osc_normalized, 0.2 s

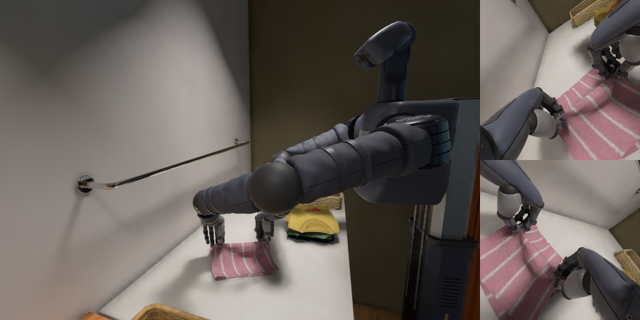R 424 24 61, 5 2 -100, 65 -76 2, 0, tips 17 43 122, 21 59 126, 4 58 125, -13 52 122, -27 54 109. L 563 78 62, -5 -2 -100, -22 98 -1, 0, tips 17 -44 122, 21 -58 126, 4 -57 125, -12 -51 122, -27 -53 109. Base. Camera 318 805 492, 22 -96 -18, -97 -22 -3

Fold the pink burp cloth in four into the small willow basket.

[0.001, -0.004, 0.091, 0.000, -0.003, 0.027, 1.00, 0.000, 0.000, 0.000, 0.000, 0.000, 0.000, 0.000, 0.000, 0.000, 0.000, 0.000, 0.000, 0.000, 0.000, 0.000, -0.002, 0.005, 0.089, 0.000, 0.002, 0.027, 1.00, 0.000, 0.000, 0.000, 0.000, 0.000, 0.000, 0.000, 0.000, 0.000, 0.000, 0.000, 0.000, 0.000, 0.000, 0.000, 0.000, 0.000, 0.000]
